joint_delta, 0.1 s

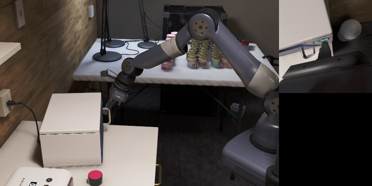R joints -26 56 65 25 34 -46, 628 334 75, 29 41 -86, 81 -59 0, 0. Torso joints 446. Camera -453 1071 764, 69 -59 -42, -65 -76 1

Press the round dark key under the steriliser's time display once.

R499502496499501502501
